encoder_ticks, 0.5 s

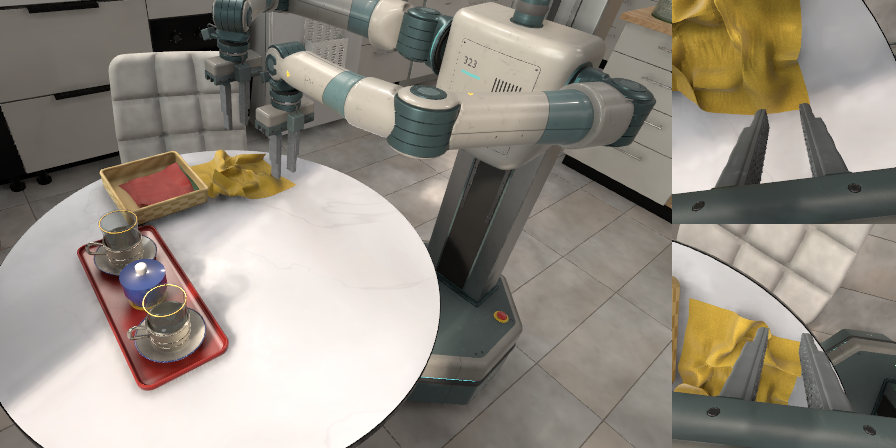R joints 95 78 -90 118 -87 94 -50, 470 -465 829, 0 0 -100, -100 0 0, 35. L joints 93 -19 -93 76 93 -87 5, 468 -274 791, 0 0 -100, -100 0 0, 35. Torso joints 540. Camera 1058 428 1409, -58 -50 -64, -72 69 11
3133,2939,1021,3393,1058,3116,1480,35,3102,1827,985,2910,3112,1063,2107,35,540

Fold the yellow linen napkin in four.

3132,2940,1021,3393,1059,3116,1479,35,3097,1824,982,2908,3107,1068,2108,35,540
